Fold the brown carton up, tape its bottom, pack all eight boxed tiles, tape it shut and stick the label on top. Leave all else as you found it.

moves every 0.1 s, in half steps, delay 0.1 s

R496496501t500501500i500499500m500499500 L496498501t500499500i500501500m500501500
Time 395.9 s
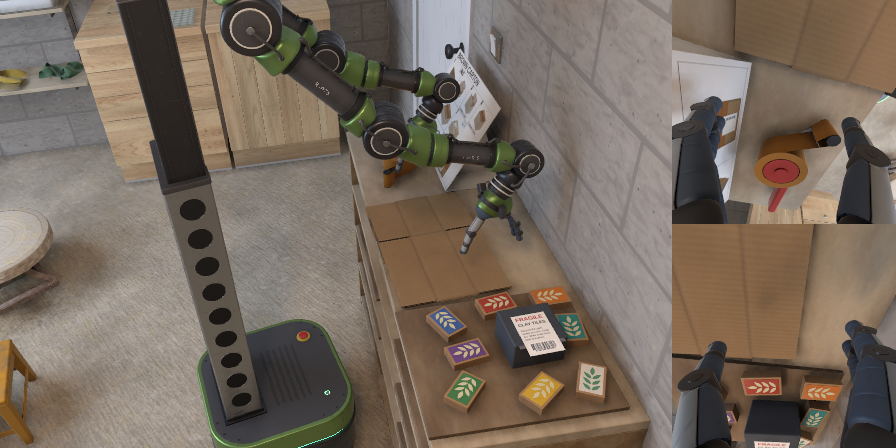C538 R573773578500600500594500533126t500425646i512574647m488574647e508688578 L539773673500600500406500467126t500575645i512426647m488426647e475685678

R496500511499510496500t500509500i500491500m500491500 L496496503506494499500t500491500i500509500m500509500
R496506527501526492500t500512500i500488500m500488500 L495494505516482499500t500488500i500512500m500512500
R494512548502548489500t500511500i500489500m500489500 L493492509530468497500t500489500i500511500m500511500
R490510564504566487500t500510499i500490499m500490499 L492490515539454494500t500489500i500511500m500511500
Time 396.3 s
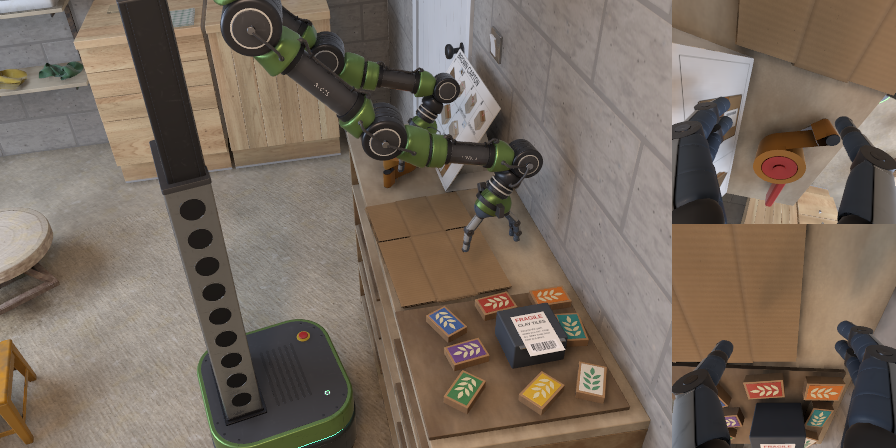C538 R573774580502600500597498525112t500435646i512564647m488564647e507689578 L539772674500600505408502461112t500566646i512436647m488436647e474686678

R486506573506578489500t500511500i500489500m500489500 L492488524545442491500t500489500i500511500m500511500
R478498579507584493500t500511500i500489500m500489500 L491486532544434487500t500489500i500511500m500511500
R471488582510586498500t500512500i500488500m500488500 L490484536542430485500t500489500i500511500m500511500
R465480583513588506500t500511500i500489500m500489500 L486482541538430482500t500489500i500511500m500511500
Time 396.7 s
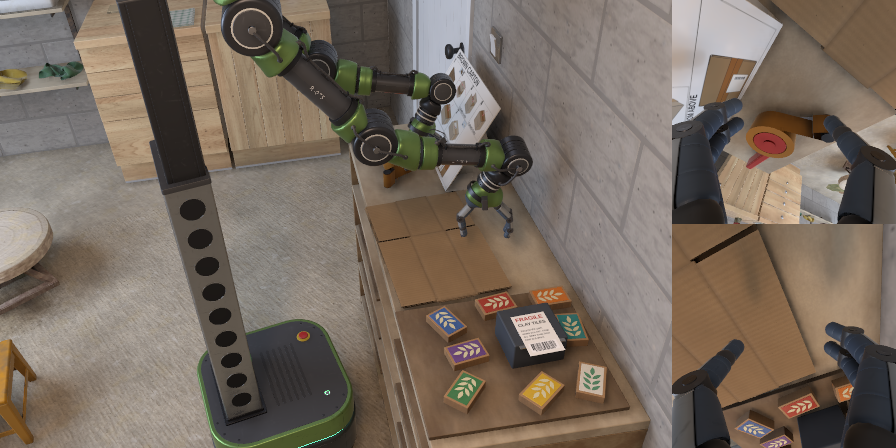C538 R572775592508600500598492480087t500447646i512551647m488551647e502693580 L538771678499595531426520436087t500553646i512448647m488448647e469691676

R457474584518586513500t500511500i500489500m500489500 L485480543533428480500t500489500i500511500m500511500
R453468583522584521500t500511500i500488500m500488500 L481482546529426477500t500489500i500511500m500511500
R451464581527580528500t500512500i500488500m500488500 L477484544524424476500t500489500i500512500m500512500
R452462577530576534500t500512500i500488500m500488500 L475484545520424474500t500488500i500512500m500512500
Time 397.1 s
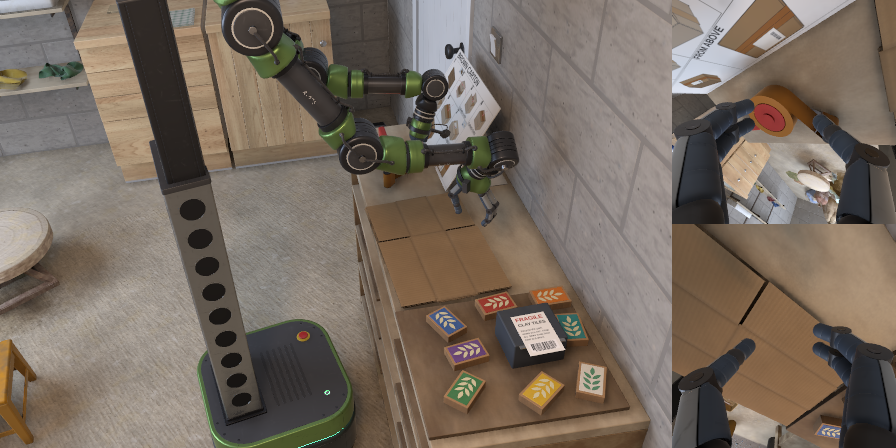C538 R565771607502600506576503435060t500461646i512538647m488538647e494699580 L536768686493588547462541417062t500540646i512461647m488461647e462696676

R460464567530566534500t500512500i500488500m500488500 L473484545516422475500t500495500i500503500m500503500
R470470554527554530500t500513500i500488500m500488500 L471486545512422474500t500492498i500506499m500506499
R482478537520538521500t500504499i500497499m500497499 L469488544510422474500t500495500i500505500m500505500
Rt500511497i500491498m500491498 L469490544506422473500t500493498i500506499m500506499
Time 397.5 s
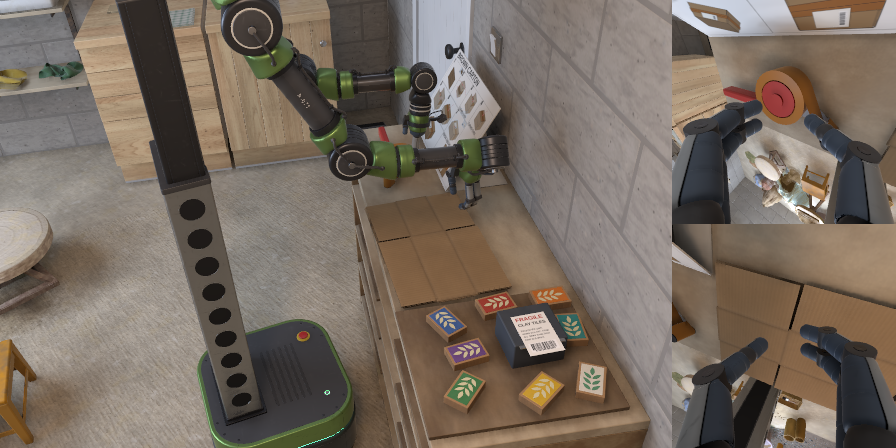C538 R559765618489597524545526414032t500475646i512524647m488524647e488702579 L532765694483585549509551414044t500530645i512469647m488469647e454701679

Rt500502499i500498499m500498499 L469492544504424473500t500486496i500512497m500512497
Rt500510497i500492498m500492498 L469492544499424472500t500497499i500503499m500503499
Rt500500501i500498501m500498501 L467494544497424470500t500494499i500506499m500506499
Rt500504500i500497500m500497500 L467496544495422470500t500507503i500496502m500496502
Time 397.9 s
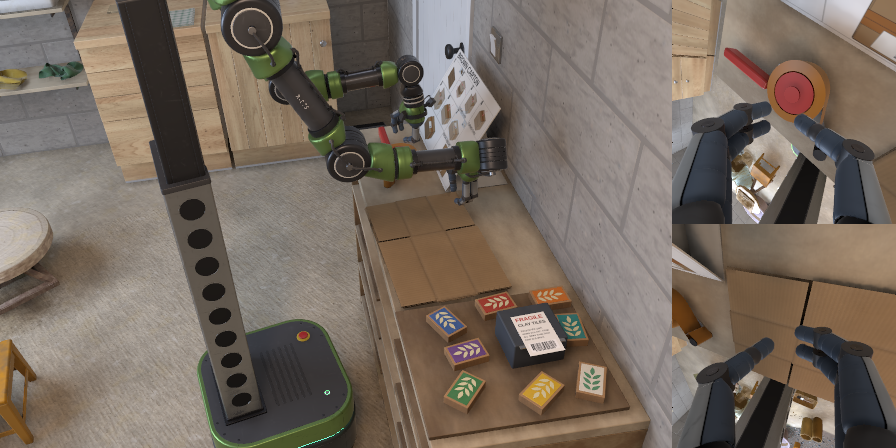C538 R558764620488595527539530413019t500482643i512519645m488519645e487703579 L527764701476588541553547429026t500521643i512478645m488478645e445705681

Rt500509497i500492498m500492498 L465498546493424469500
Rt500501500i500499500m500499500 L465498548491424469500
Rt500495502i500502501m500502501 L464498551489426467500
Ri500505502m500505502 L464500555489426467500
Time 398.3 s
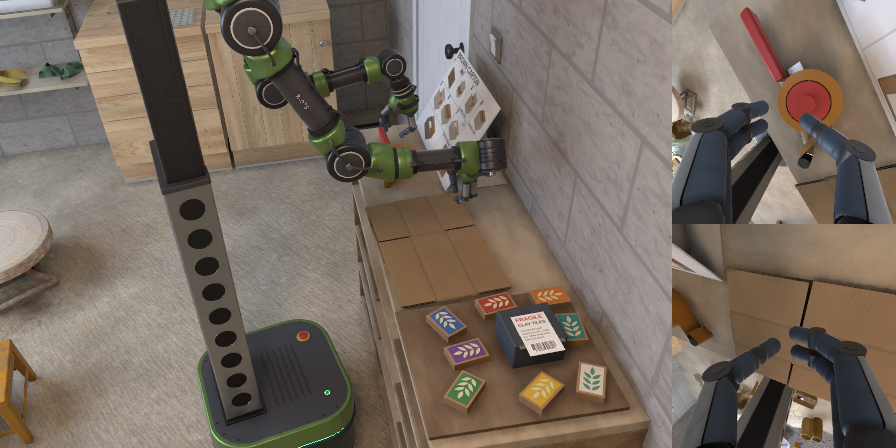C538 R558764620488595528539530413011t500486643i512515645m488515645e487703579 L521764708477594526586532460034t500526646i512475647m488475647e435708683

L463504559487426468500
L459506561487428468500
L461508557487436470500
L463508549490446475500
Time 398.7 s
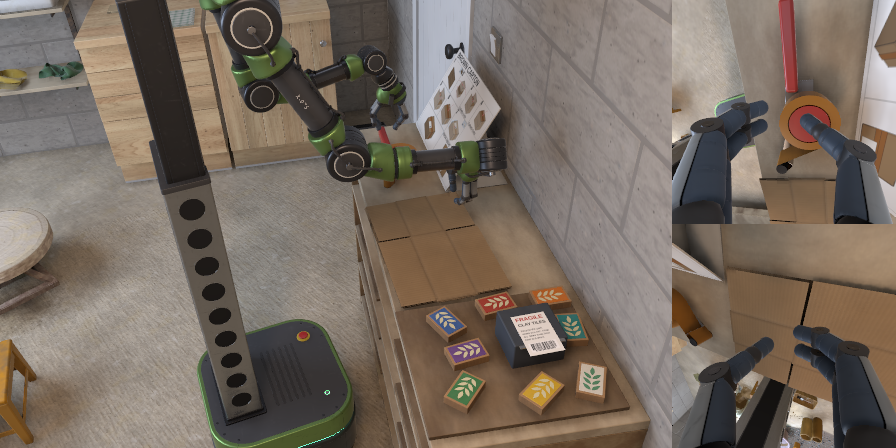C538 R558764620488595527539530413021t500480646i512519646m488519646e487703579 L515765718488599510599512499035t500527646i512475647m488474647e424711683

L473506535493464483500
hold
hold
L498500500502498500500
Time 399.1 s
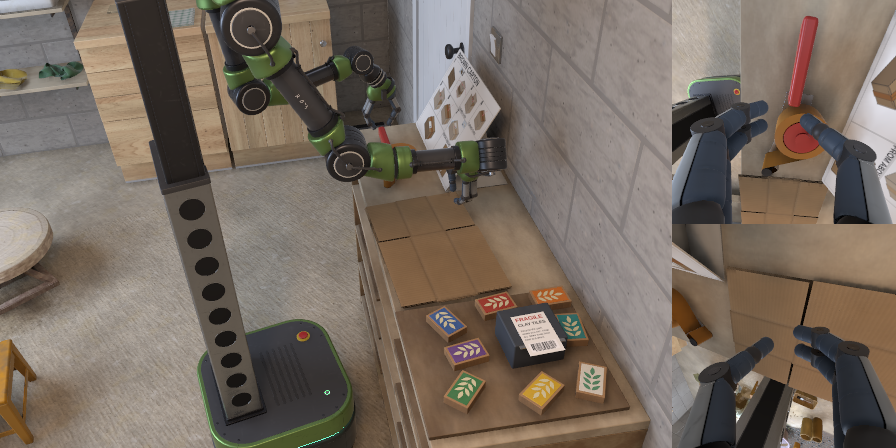C538 R558764620488595527539530413021t500480646i512519646m488519646e487703579 L512766723496600504598503519035t500527646i512474647m488474647e418712682

hold
hold
L498498500500500500500
hold
hold
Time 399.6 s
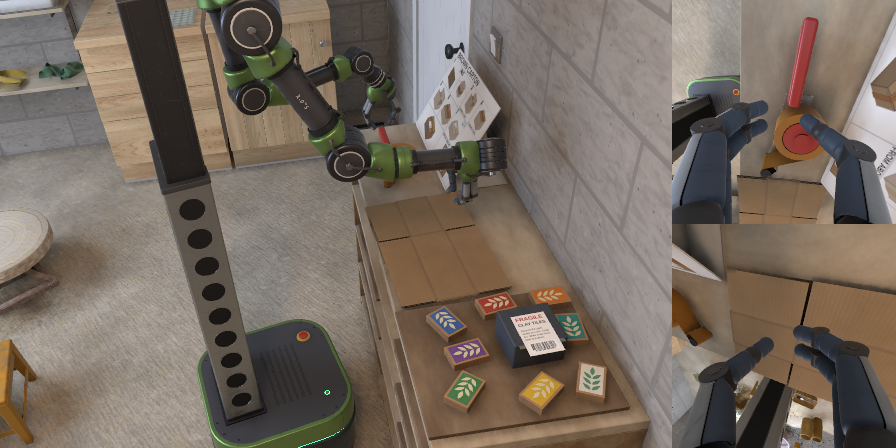C538 R558764620488595527539530413021t500480646i512519646m488519646e487703579 L512766724496600504598503519035t500527646i512474647m488474647e418712682

R496498499
hold
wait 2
B500499499
B496490490
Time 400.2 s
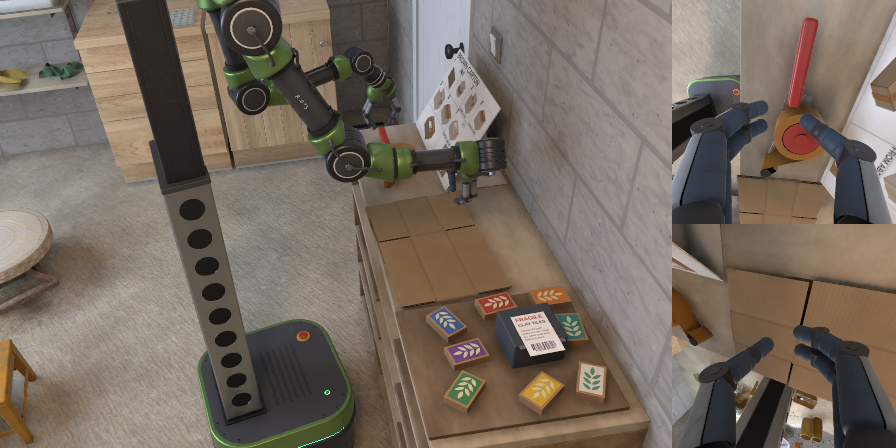C538 R558764620488595527539530413021t500480646i512519646m488519646e486703579 L512766724496600504598503519035t500527646i512474647m488474647e418712682

B491476475
B485463461
R497500482 B481454452
B479450448
